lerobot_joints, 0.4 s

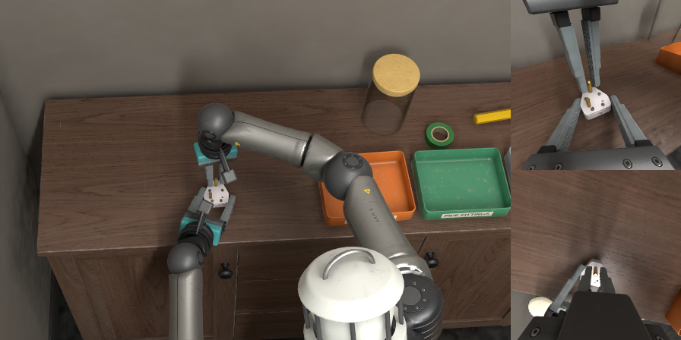R joints 75 38 -74 61 -104 90 -125, 519 -267 46, -1 0 -100, -56 -83 0, 15. L joints 41 -7 -51 61 54 -36 148, 500 -248 16, 37 -80 -47, -91 -42 0, 55. Torso joints 176. Camera -55 369 1631, 29 -39 -87, -76 -65 4
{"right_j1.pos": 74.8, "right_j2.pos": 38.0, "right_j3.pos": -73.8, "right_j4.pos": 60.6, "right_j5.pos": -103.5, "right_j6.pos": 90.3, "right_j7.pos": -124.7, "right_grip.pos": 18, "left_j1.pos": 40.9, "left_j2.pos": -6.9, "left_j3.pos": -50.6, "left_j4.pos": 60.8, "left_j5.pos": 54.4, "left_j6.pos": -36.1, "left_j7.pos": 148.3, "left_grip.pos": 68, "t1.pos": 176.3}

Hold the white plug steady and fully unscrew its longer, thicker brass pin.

{"right_j1.pos": 72.4, "right_j2.pos": 37.3, "right_j3.pos": -68.8, "right_j4.pos": 60.6, "right_j5.pos": -107.3, "right_j6.pos": 92.3, "right_j7.pos": -73.6, "right_grip.pos": 18, "left_j1.pos": 40.9, "left_j2.pos": -6.9, "left_j3.pos": -50.6, "left_j4.pos": 60.8, "left_j5.pos": 54.5, "left_j6.pos": -36.1, "left_j7.pos": 148.2, "left_grip.pos": 56, "t1.pos": 176.4}
